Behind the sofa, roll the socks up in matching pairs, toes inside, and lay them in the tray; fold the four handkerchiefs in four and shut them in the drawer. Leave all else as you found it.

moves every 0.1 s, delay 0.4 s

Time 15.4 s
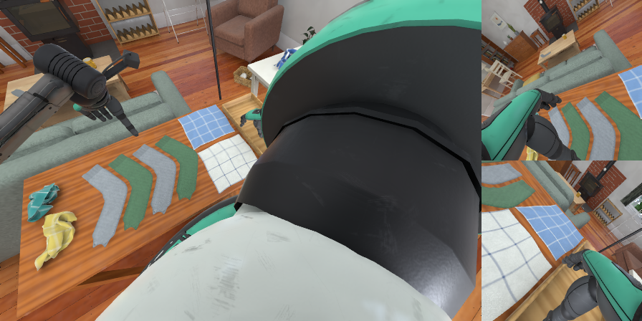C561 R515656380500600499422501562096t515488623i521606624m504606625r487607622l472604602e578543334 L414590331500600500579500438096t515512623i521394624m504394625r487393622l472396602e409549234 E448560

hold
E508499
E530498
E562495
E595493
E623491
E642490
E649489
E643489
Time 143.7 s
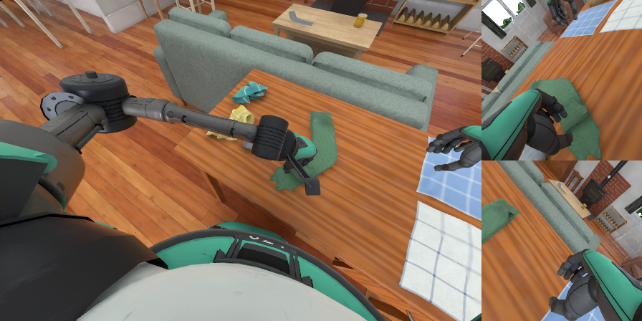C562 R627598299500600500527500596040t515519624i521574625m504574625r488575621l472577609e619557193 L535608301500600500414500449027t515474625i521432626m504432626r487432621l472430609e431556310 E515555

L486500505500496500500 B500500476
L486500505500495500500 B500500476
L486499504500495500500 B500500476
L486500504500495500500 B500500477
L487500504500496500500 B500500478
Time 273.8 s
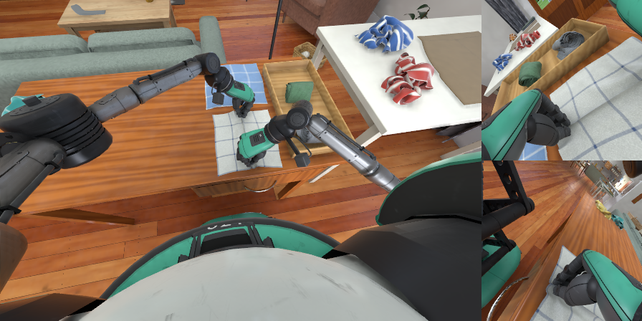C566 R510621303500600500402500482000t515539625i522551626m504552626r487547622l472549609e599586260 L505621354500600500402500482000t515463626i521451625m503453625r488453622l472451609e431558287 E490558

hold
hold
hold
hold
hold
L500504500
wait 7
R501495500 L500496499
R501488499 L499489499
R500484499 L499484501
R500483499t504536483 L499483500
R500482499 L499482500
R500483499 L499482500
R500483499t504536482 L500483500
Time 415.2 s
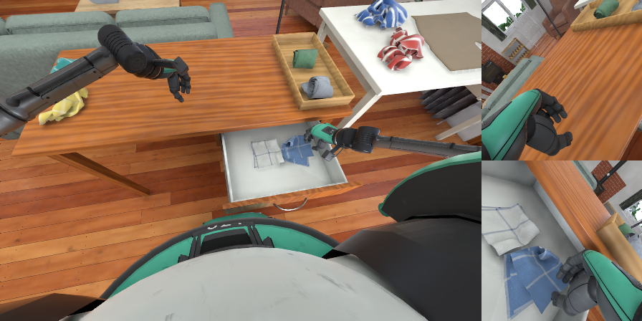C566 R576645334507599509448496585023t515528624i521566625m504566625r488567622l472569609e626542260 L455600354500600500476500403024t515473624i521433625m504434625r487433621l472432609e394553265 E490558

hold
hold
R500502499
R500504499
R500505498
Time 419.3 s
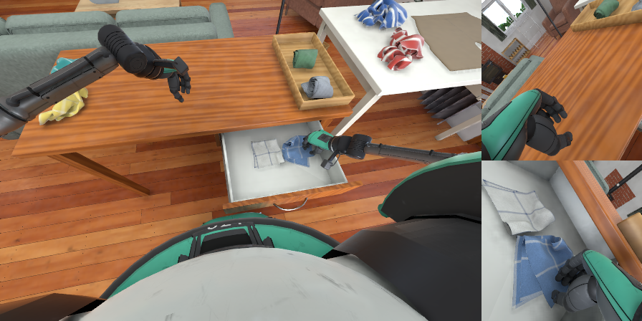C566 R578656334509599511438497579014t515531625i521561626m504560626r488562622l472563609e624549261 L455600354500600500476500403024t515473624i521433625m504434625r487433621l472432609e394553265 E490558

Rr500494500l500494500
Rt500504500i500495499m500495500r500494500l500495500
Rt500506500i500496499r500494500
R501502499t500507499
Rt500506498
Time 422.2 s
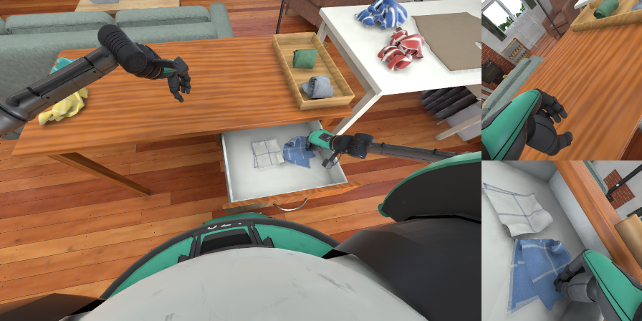C566 R578655334509599511438497578000t513546624i520551626m504547626r488547622l472549610e624547261 L455600354500600500476500403024t515473624i521433625m504434625r487433621l472432609e394553265 E490558

R497484499
R499490499m500501500
R499496499t501501500i500497499m500501500
Ri500497499
Rt501502499i500498499
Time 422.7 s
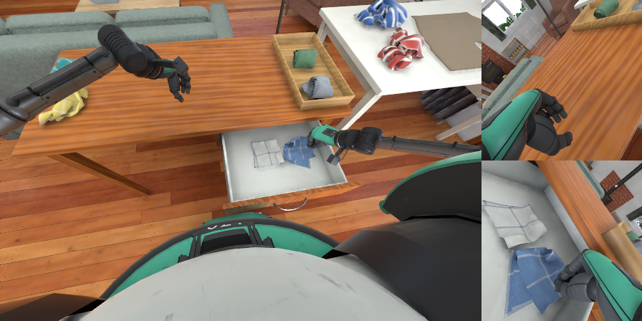C566 R576645333506599510438496579000t514545625i520553626m504549626r488549622l473551610e626540260 L455600354500600500476500403024t515473624i521433625m504434625r487433621l472432609e394553265 E490558

hold
hold
Rt501503499m500499499
Ri500497499
hold
Rt501503499
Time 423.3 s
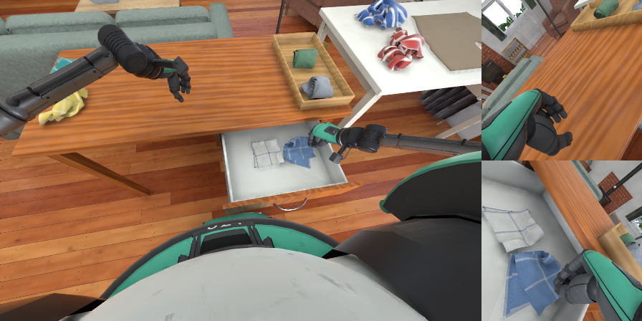C566 R576643333505599510438495578000t514543624i521552626m504550625r488551622l472553610e626538259 L455600354500600500476500403024t515473624i521433625m504434625r487433621l472432609e394553265 E490558

hold
hold
Ri500498499
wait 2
R501503500500501501500t500500499i500499500m500501500r500502500l500501500
R501505500499502502500t500491500i501507501m500507500r500508500l499508500
R502506501499503502500t500482501i500516501m500515501r500515500l499513500
R502506501500503501500t500480501i500517500l500512500
R501506501500503501500i499513499m500512500r500508499l501511500
R501506501499503502500t500494500m500507500r500507500l501507499
R502506501i499502500
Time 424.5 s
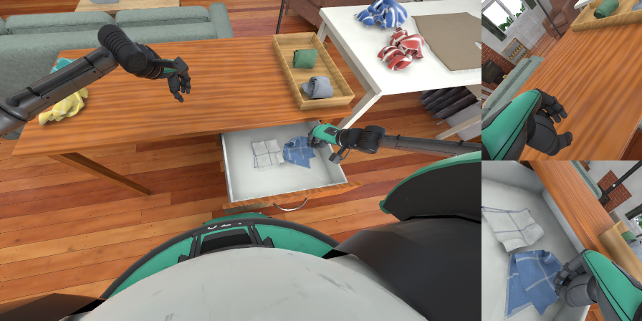C566 R576644333504600509440495580000t514540623i523555626m504553625r488555622l472557610e626539259 L455600354500600500476500403024t515473624i521433625m504434625r487433621l472432609e394553265 E490558

R502506501500502502500t501500500i499500500
R502506501500503502500r500501500l500501500
R502506501499503501500t501501500i499499499
R501506501499503501500i500499500
R502506501500502501500
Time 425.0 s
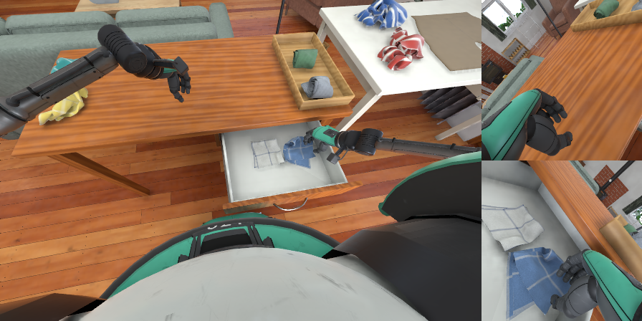C566 R577647333502600508444494582031t514523624i522571626m503569625r488569622l473571609e626542260 L455600354500600500476500403024t515473624i521433625m504434625r487433621l472432609e394553265 E490558

R501504500500501501500
hold
hold
hold
R500501500
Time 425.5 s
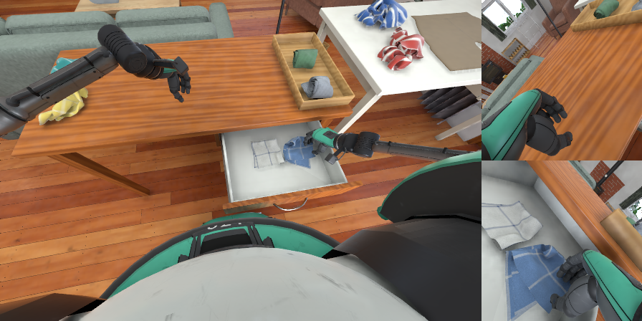C566 R578651334499600507448493585030t515524624i521569626m503569626r488570622l473572609e625544260 L455600354500600500476500403024t515473624i521433625m504434625r487433621l472432609e394553265 E490558

R500503500
R501505500
R501505501
R500505501
R500505501501500500500
R500504500
hold
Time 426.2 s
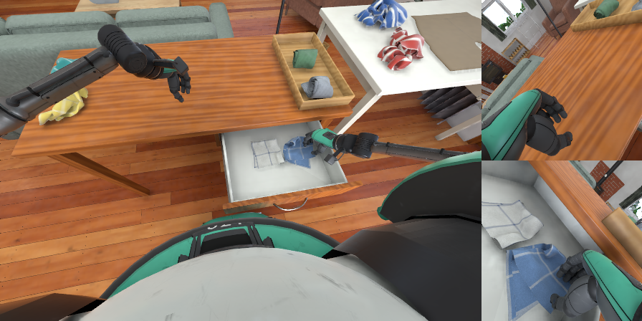C566 R578652334499600507448493585030t515524624i521569626m503569626r488570622l473572609e625546260 L455600354500600500476500403024t515473624i521433625m504434625r487433621l472432609e394553265 E490558

R500500500
hold
hold
R500501500
R500502500
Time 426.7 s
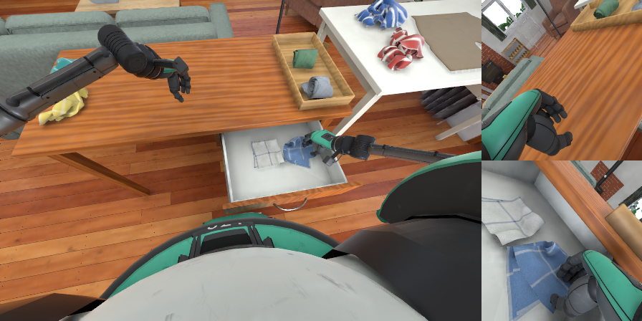C566 R578654334499600508448493585030t515524624i521569626m503569626r488570622l473572609e624548260 L455600354500600500476500403024t515473624i521433625m504434625r487433621l472432609e394553265 E490558

R500503500
R500503500
R500504500
R500504501
R500504500
Rm501501500
hold
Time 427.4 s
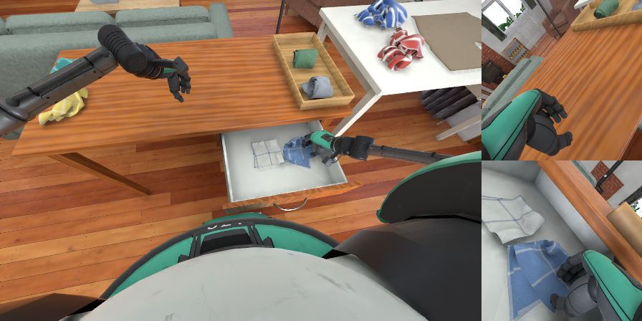C566 R578656334499600508448493585030t515524624i521569626m503569626r488570622l473572609e624549260 L455600354500600500476500403024t515473624i521433625m504434625r487433621l472432609e394553265 E490558

Rt501500501
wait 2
Rt501504500i500494500m500495500r500495500l500495500
R501503501t501505500
Ri500494500m500495500r500495500l500495500
Rt500505500i500493500m500495500r500495500l500495500
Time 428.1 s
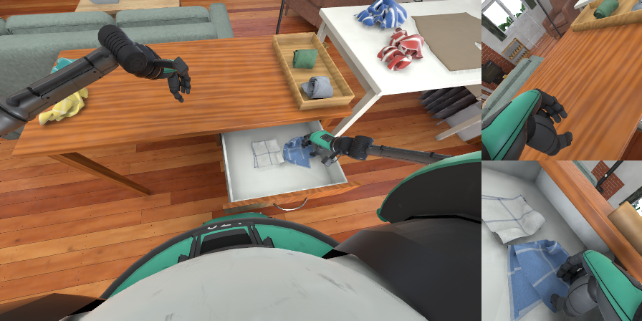C566 R578656334499600508448493585030t514525624i521569626m504570625r488570622l473572609e624549261 L455600354500600500476500403024t515473624i521433625m504434625r487433621l472432609e394553266 E490558

Rt500504500i500494500m500495500r500495500
Rt500504500i500493500m500495500r500495500l500496500
Rt501505500i500493500m500494500r500495500l500496500
Rt501505500i500493499m500495500r500495500l500496500
Rt501505500i500492499m500494500r500494500l500496500
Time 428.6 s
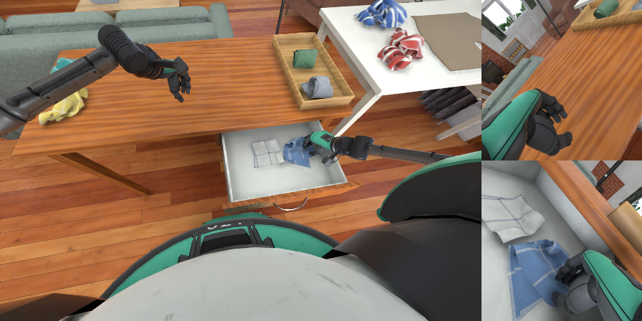C566 R578656334499600508448493585017t515529624i521561626m504563626r487563622l473565609e624549260 L455600354500600500476500403024t515473624i521433625m504434625r487433621l472432609e394553266 E490558

Rt500505500i500492499m500494500r500494500l500496500
Rt500505500m500494500r500494500l500496500
Rt500505500m500494500r500494500l500495500
Rt500503499i499499500m500499499r500495500l500494500
Rt502514496i499493498m500496498l500493500
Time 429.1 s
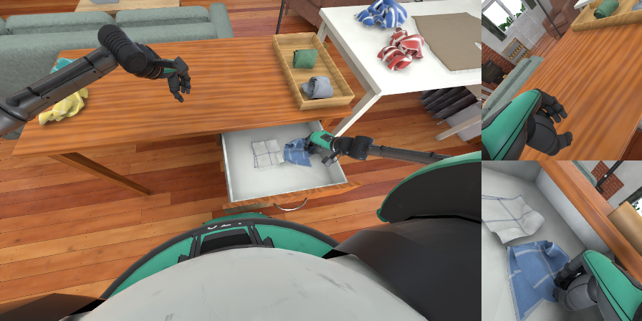C566 R578656334499600508448493585003t515535624i522552626m504555626r487555622l473559609e624549260 L455600354500600500476500403024t515473624i521433625m504434625r487433621l472432609e394553266 E490558

Rt503524490i498487495m500494496
R501503501t504530486i498483492m500492496
hold
R501503500m501492496
hold
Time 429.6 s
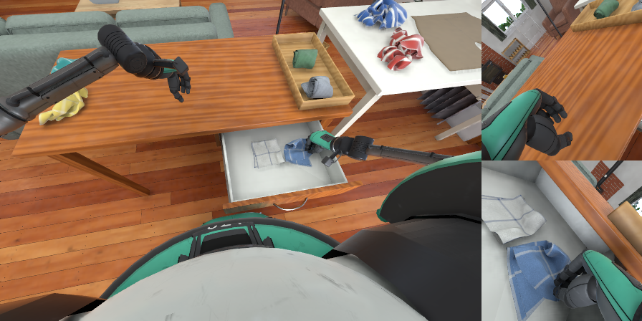C566 R578656334499600508448493585000t515538625i522550625m504550625r487547622l473551609e624549260 L455600354500600500476500403024t515473624i521433625m504434625r487433621l472432609e394553266 E490558

hold
hold
hold
hold
hold
R501504500
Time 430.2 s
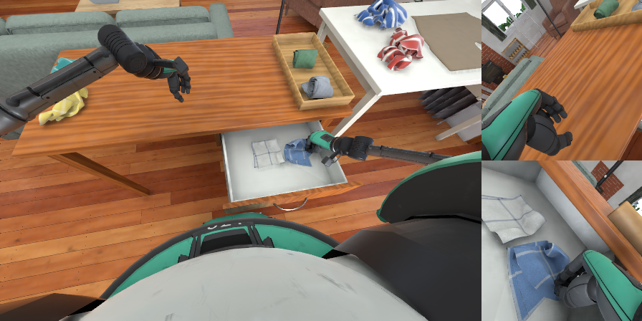C566 R578656334499600508448492585000t514540624i521550625m504550625r487547622l473549609e624550260 L455600354500600500476500403024t515473624i521433625m504434625r487433621l472432609e394553266 E490558

hold
R501503500
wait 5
R500493500t504525489i499484493
R499486499499501499500t504524490i499485494m500493497
R498481499t504522491i499486494
R498480498499500499500t504521491m501494497
R498479498i500487495
R498480498499500500500t503521492
R498480498498500500500m500494497
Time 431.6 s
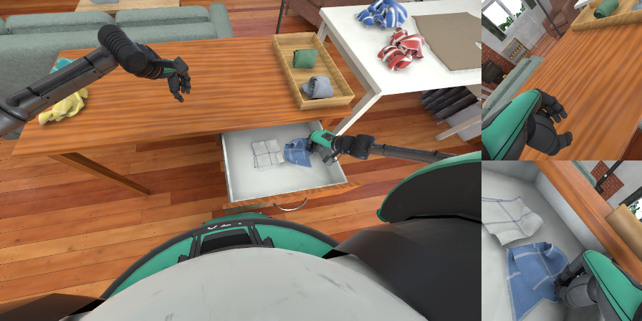C566 R578653334500600508449493585000t513540624i519550625m504549625r487547622l473549609e624547260 L455600354500600500476500403024t515473624i521433625m504434625r487433621l472432609e394553265 E490558

R497480498t504520492
R497479498499500499500i501488495
R497481498
R499488499
hold
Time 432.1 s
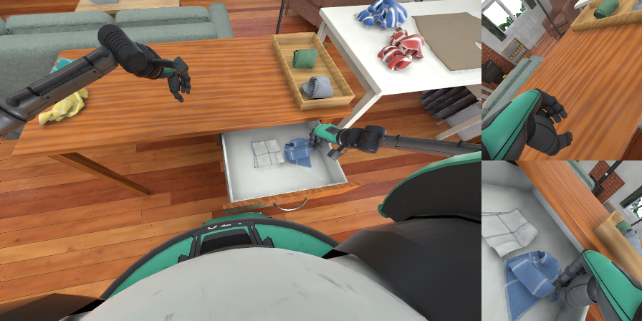C566 R577643333501600506449495586000t513540624i519549625m504549625r487547622l473549609e626538259 L455600354500600500476500403024t515473624i521433625m504434625r487433621l472432609e394553265 E490558

Ri497489495
hold
R499497500m501494497
R499485501498497499500 L498498498502501499500
R499473503497494499500t503519493 L497497496504502499500
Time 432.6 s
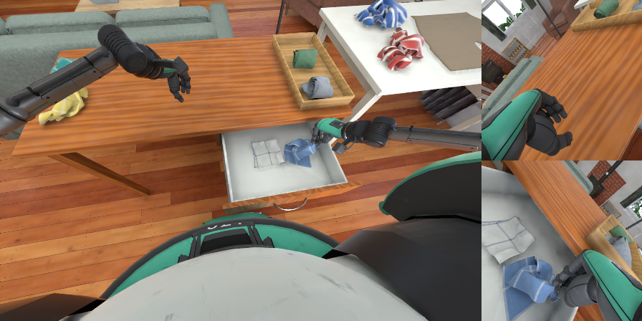C566 R576635333502600505448497586000t514540624i523548625m504549626r487547622l473549609e627533258 L455600354500600500476500403024t515473624i521433625m504434625r487433621l472432609e394553265 E490558

R497467503497492499500 L496497495504503499500
R496466503497492499500 L496498495504503499500
R496466503496492499500 L497497496504503498500
R495466502496492500500 L497497496504503498500
R495466502496492500500e500492496 L498497496504504498500
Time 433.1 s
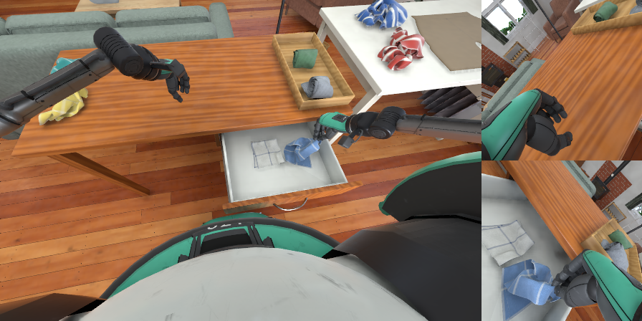C566 R576628333502600502444500583000t514541624i523549625m504550626r487547622l473549609e627529258 L454599353500600504474504404024t515473624i521433625m504434625r487433621l472432609e392553264 E490558

R495466502497493499500e500495496 L498497496504504499500
R495466502498492500500 L500496496504503498500
R495467501499492501500 L500497497504503498500
R494466501501492503500 L500496497505504498500
R493466500502491503500 L500496497505505498500
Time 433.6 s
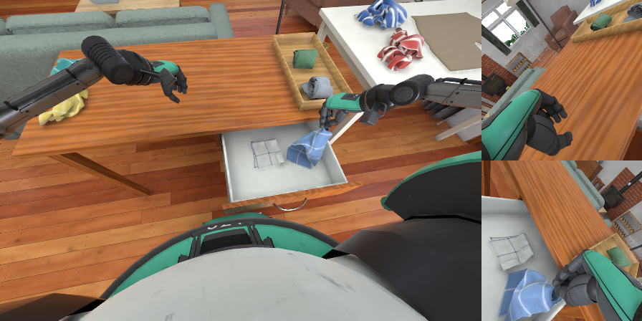C566 R573610335504600496432505573000t514541624i523549625m504550626r487547622l473549609e627522256 L453598352504599511468512406024t515473624i521433625m504434625r487433621l472432609e389553258 E490558

R493466500502491503500 L499496497505505497500
R493466500502491504500 L499495497505504497500
R492466501502492504500 L500495497505504498500
R491467501502492503500 L500495497504504498500
R490469500502491503500 L500496497504504498500
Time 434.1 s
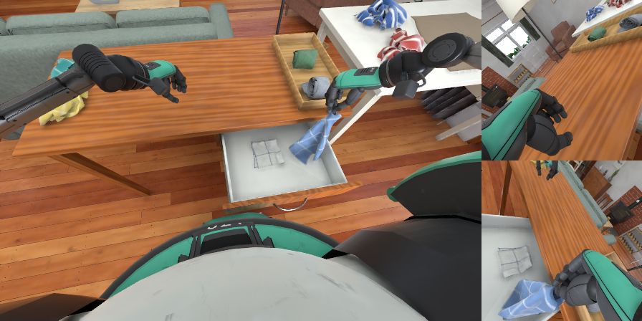C566 R570592335502600498421502562000t514541624i523549625m504550626r487547622l473549609e627518252 L453596350508598519462521410024t515473624i521433625m504434625r487433621l472432609e386553254 E490558

R490469500502491504500 L500496497505504497500
R489470500502492504500 L500496497505504497500
R487471500502493504500 L500496497504504498500
R485473500502494505500 L500496498504504498500
R483473501502495506500 L500496498504504497500
